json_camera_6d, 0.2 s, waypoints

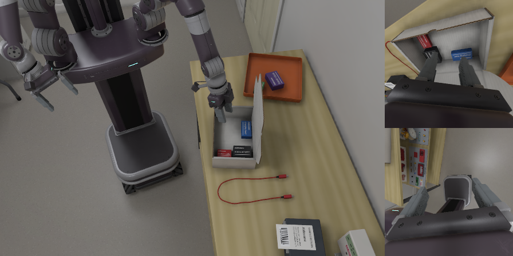R -459 -103 1137, 44 62 65, -83 56 2, 94. L 125 -52 1214, 26 68 69, 49 -70 51, 47. Base. Camera 1115, -5 -56 -83
{"right": {"position": [-0.459, -0.103, 1.137], "rotation": [0.352, 0.548, -0.758, -0.826, 0.563, 0.024], "gripper": 0.094}, "left": {"position": [0.125, -0.052, 1.214], "rotation": [-0.831, -0.205, 0.518, 0.493, -0.704, 0.512], "gripper": 0.047}, "base": [0.000, 0.000, 0.000]}

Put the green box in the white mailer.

{"right": {"position": [-0.459, -0.103, 1.137], "rotation": [0.352, 0.547, -0.759, -0.826, 0.563, 0.023], "gripper": 0.094}, "left": {"position": [0.128, -0.122, 1.262], "rotation": [-0.640, -0.383, 0.666, 0.747, -0.513, 0.423], "gripper": 0.050}, "base": [0.000, 0.000, 0.000]}
